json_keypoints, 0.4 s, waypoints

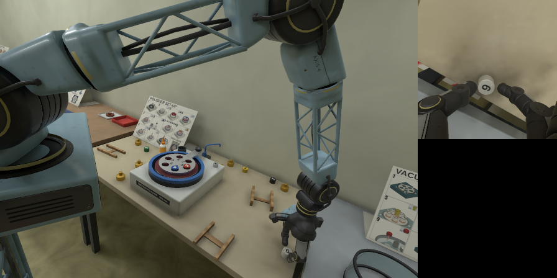R 718 -222 35, 2 2 -100, 53 84 3, 36, tips 0 -31 176, 30 125 157, 0 29 178, -30 122 159. Base. Camera 162 -456 630, 52 75 -41, 85 -51 13
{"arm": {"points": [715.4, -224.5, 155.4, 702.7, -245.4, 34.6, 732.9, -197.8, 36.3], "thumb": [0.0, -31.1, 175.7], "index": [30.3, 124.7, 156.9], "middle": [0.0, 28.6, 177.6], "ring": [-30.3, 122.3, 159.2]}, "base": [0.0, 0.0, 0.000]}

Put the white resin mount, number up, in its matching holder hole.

{"arm": {"points": [715.0, -224.3, 151.7, 705.1, -241.5, 31.1, 730.4, -201.6, 32.6], "thumb": [0.0, -25.8, 175.6], "index": [30.3, 124.7, 155.9], "middle": [0.0, 23.3, 177.8], "ring": [-30.3, 125.1, 156.3]}}
